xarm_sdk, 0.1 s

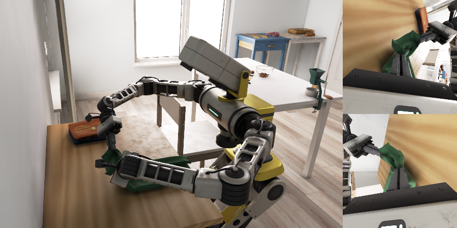R 510 -85 106, 5 81 -58, 54 -51 -67, 4. L 512 70 105, 4 -81 -58, -54 -51 67, 4. Base. Camera 659 933 710, -33 -85 -41, -94 35 3
right.set_servo_cartesian([509.7, -85.1, 105.6, -131.0, -27.4, 18.4])
right.set_gripper_position(28)
left.set_servo_cartesian([512.3, 70.4, 105.4, 130.9, -27.4, -18.9])
left.set_gripper_position(27)
base.move(0.0, 0.0, 0.0)

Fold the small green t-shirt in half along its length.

right.set_servo_cartesian([495.7, -85.6, 116.7, -127.9, -33.6, 19.9])
right.set_gripper_position(9)
left.set_servo_cartesian([498.3, 70.9, 117.5, 127.9, -33.7, -20.4])
left.set_gripper_position(2)
base.move(-0.1, 0.0, 0.0)
